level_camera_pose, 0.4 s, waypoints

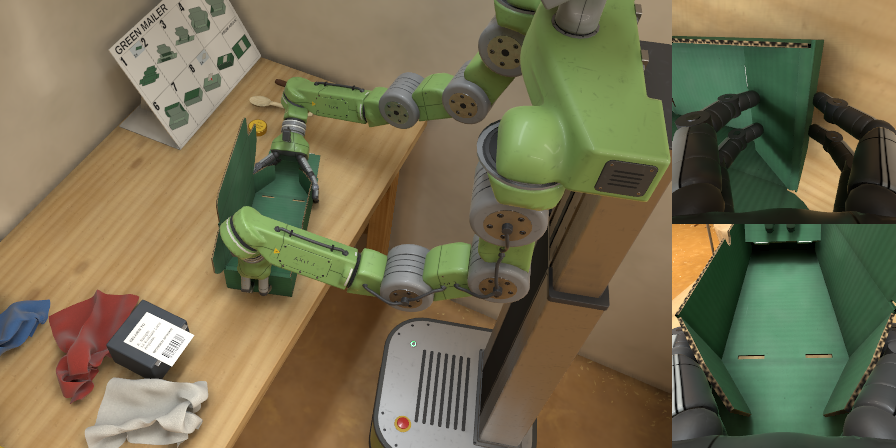R -98 1267 1075, -13 44 -89, -99 -1 15, 126, tips 18 -79 143, 18 83 140, -18 80 143, -18 -78 143. L -130 1239 834, 4 95 31, -14 31 -94, 49, tips 18 34 146, 18 -31 146, -18 -29 146, -18 34 146. Base. Camera 2113, 2 79 61, 100 -2 0
R476817519487544411401499515126t500500500i500500500m500500500r500500500 L468810459504595531486531406049t500500500i500500500m500500500r500500500 B500500500

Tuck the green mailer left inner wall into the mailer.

R475817519487545411401500514126t500498500i500502499m500502500r500498499 L468813458503598521485521403043t500498500i500502500m500505500r500495500
